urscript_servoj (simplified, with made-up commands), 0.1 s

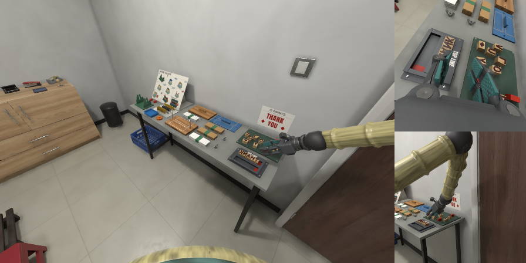R joints 149 54 -4 114 22 -19 69, 692 -397 80, 47 57 -67, 77 -63 1, 46. Torso joints 567. Base. Camera 137 -2 641, 79 -2 -61, -2 -100 0
servoj([2.6067, 0.9375, -0.0704, 1.9948, 0.3906, -0.3247, 1.2052])
rq_move(151)
set_torso([0.567])
set_base([0.000, 0.000, 0.0000])

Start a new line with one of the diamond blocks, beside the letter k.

servoj([2.5574, 0.8465, -0.1027, 1.8592, 0.3522, -0.4773, 1.2436])
set_base([0.000, 0.000, 0.0001])
